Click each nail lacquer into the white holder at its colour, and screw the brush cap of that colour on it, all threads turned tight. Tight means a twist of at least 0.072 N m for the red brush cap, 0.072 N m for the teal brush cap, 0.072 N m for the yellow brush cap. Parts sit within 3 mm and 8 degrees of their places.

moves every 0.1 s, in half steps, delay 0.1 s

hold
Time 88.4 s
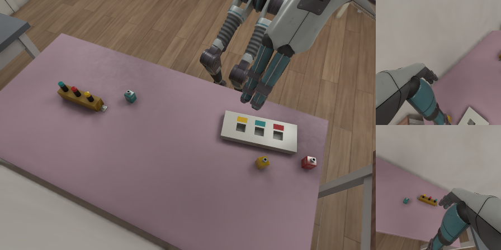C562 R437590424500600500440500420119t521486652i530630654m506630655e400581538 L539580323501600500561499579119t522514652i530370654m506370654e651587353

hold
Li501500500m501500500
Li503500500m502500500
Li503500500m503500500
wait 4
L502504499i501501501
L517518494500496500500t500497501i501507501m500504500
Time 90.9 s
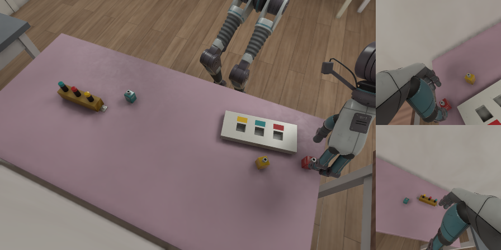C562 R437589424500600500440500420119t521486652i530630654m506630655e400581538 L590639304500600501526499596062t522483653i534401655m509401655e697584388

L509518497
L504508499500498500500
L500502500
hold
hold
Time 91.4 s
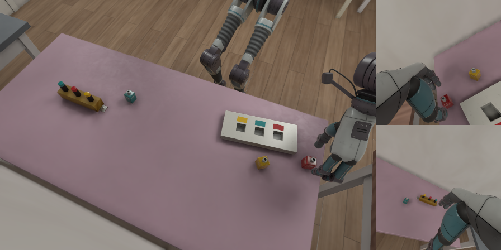C562 R437590424500600500440500420119t521486652i530630654m506630655e400581538 L593644303500600500523500597064t522484653i534400655m509400655e698583389

hold
L496520501499498498500t500496500i500504500m500504500
L493538505t500493500i500507500m500507500
L495544504500496500500t500490500i500510500m500510500
L498536501t500489500i500510500m500510500
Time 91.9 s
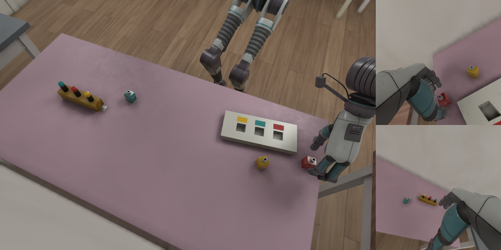C562 R437590424500600500440500420119t521486652i530630654m506630655e400581538 L592649303500600500522500598054t522479653i534405655m509405655e697584388

L500522500t500490500i500511500m500510500
L500510500t500490500i500511500m500511500
L500504500t500490500i500511500m500511500
Lt500490500i500506500m500505500
Lt500495499i499503499m500503499
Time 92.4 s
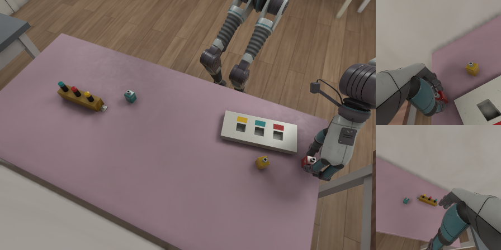C562 R437590424500600500440500420119t521486652i530630654m506630655e400581538 L592653303500600500521500598025t522466654i534421655m509421655e697585388

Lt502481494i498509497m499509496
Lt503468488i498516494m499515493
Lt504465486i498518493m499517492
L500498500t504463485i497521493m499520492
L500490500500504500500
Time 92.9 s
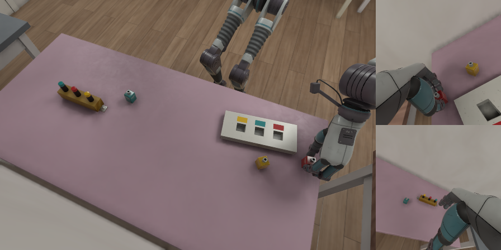C562 R437590424500600500440500420119t521486652i530630654m506630655e400581538 L592653303500600500521500598021t522464653i534422654m509421654e697585388

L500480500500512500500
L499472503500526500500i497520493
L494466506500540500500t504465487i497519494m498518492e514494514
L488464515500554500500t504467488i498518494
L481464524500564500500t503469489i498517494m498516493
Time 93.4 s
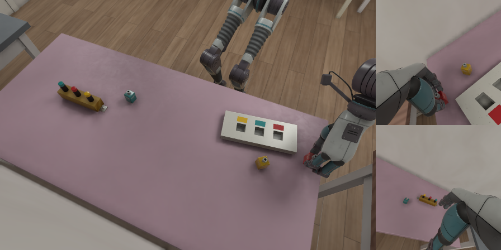C562 R437590424500600500440500420119t521486652i530630654m506630655e400581538 L591647304501600500542500591021t522464653i533422655m509422655e699583390

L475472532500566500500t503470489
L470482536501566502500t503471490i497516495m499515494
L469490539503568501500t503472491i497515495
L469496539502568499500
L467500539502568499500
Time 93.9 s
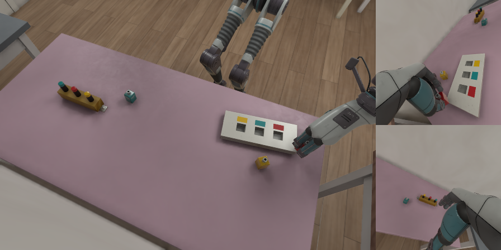C562 R437590424500600500440500420119t521486652i530630654m506630655e400581538 L584642313501600499587500550022t522464653i533422655m509422655e700582391

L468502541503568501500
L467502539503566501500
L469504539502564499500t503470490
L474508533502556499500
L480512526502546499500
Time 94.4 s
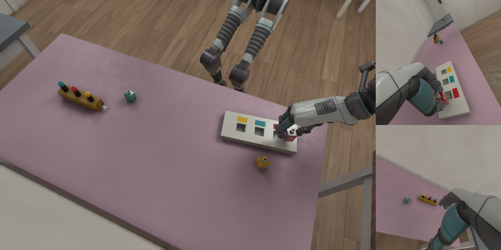C562 R437590424500600500440500420119t521486652i530630654m506630655e400581538 L576642323500600499600500492022t522464653i533422655m509422655e694587384

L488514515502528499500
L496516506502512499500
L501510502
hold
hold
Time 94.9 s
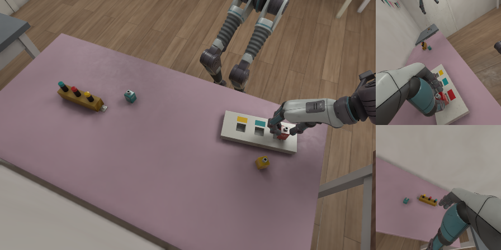C562 R437590424500600500440500420119t521486652i530630654m506630655e400581538 L574645326500600500597500475022t522464653i533422655m509422655e690591380

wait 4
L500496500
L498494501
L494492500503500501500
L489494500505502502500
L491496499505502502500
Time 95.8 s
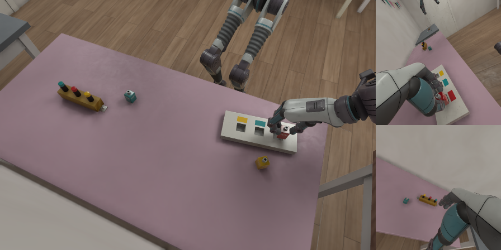C562 R437590424500600500440500420119t521486652i530630654m506630655e400581538 L573644326500600501597501475022t522464653i533422655m509422655e689591379

L496498499503500501500
hold
hold
hold
hold
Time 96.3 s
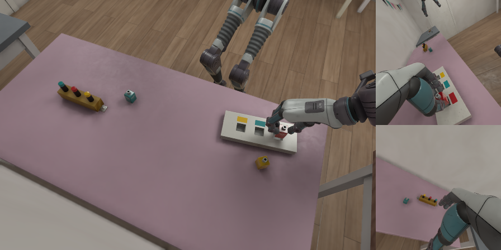C562 R437590424500600500440500420119t521486652i530630654m506630655e400581538 L572643326498600503597502474022t522464653i533422655m509422655e688592378

L500502500497500499500
L499504503490500495500t502470489i498516494
L496506508480500490500
L495506508481502490500
L495508508487502492500t503468489i498516495m499516493
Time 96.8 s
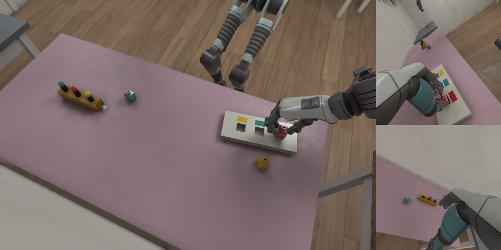C562 R437590424500600500440500420119t521486652i530630654m506630655e400581538 L572645327503600493597495474022t521465653i534423655m509422655e689591379

L496508506t503467488
L496506508
L499504503505500502500i497517494
L503506497511500507500
L505508492516500509500
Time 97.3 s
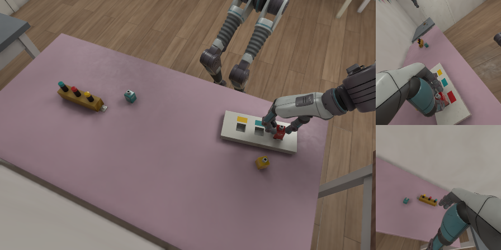C562 R437590424500600500440500420119t521486652i530630654m506630655e400581538 L571646328504600492596493474022t521464653i533422655m508422655e689592379

L507508489517500511500t503468489
L505508490514500510500
hold
L501500497503500501500
hold
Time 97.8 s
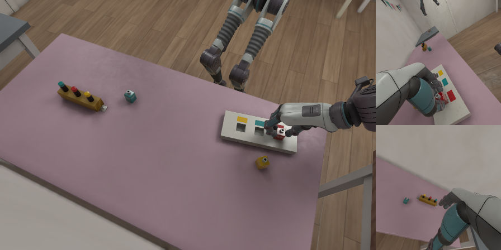C562 R437590424500600500440500420119t521486652i530630654m506630655e400581538 L572648326497600502596503474022t521465653i533422655m508422655e689592378

hold
L501504502499500498500
L501508502
hold
hold
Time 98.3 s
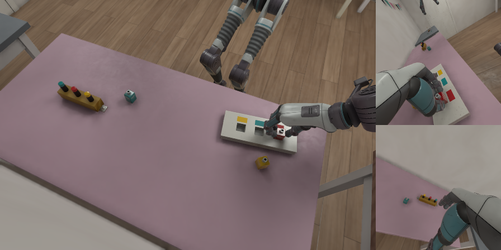C562 R437590424500600500440500420119t521486652i530630654m506630655e400581538 L572649326498600503596503474022t521465653i533422655m508422655e689593378

hold
L500500500t501484496i499508498m500508497
L500500500502502499500t499500500i500501500m500501500
Lt500501500i500499500m500499500
L500500500500502500500
L500504500497498499500t500499500i500499500m500499500
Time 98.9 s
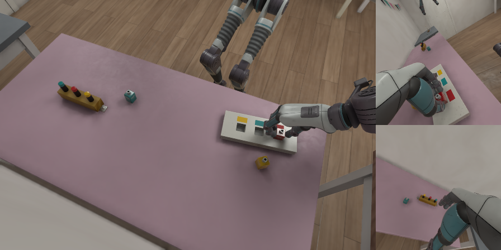C562 R437590424500600500440500420119t521486652i530630654m506630655e400581538 L572649326498600503596503473025t521467654i533421655m508421655e688593378

L500508500497496497500t500500499i500499500m500499500
L500510500497496497500t500504499i500495499m500495499
L499510498497498497500i500494499m500494499
L499506498t500502500i500496500m500496500
L500502500t500499500i500499500m501499500
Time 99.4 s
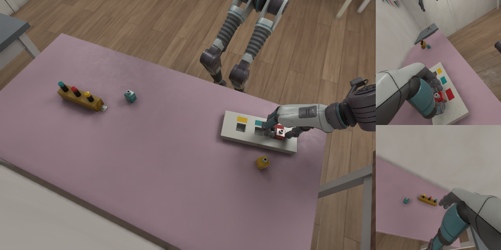C562 R437590424500600500440500420119t521486652i530630654m506630655e400581538 L572651326500600501597500475033t521470653i533417654m508416654e688593378

hold
Lt500498500
Li500501500m500502500
Lt500496500i500504500m500505500
Lt500493500i500508500m500508500
